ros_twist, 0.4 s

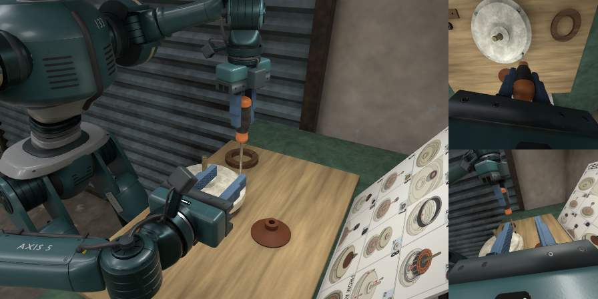R 541 -91 1022, -1 100 0, 100 1 0, 44. L 470 102 1037, 1 1 -100, 28 96 1, 29. Base. Camera 760 -464 1318, -44 75 -49, 86 51 0

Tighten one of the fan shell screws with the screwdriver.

right_twist: {linear: {x: 0.000, y: 0.000, z: 0.000}, angular: {x: 0.00, y: 0.00, z: 0.00}}
right_gripper: {position: 0.044}
left_twist: {linear: {x: 0.000, y: -0.001, z: 0.008}, angular: {x: -0.01, y: 0.01, z: 1.60}}
left_gripper: {position: 0.000}
cmd_vel: {linear: {x: 0.000, y: 0.000}, angular: {z: 0.000}}
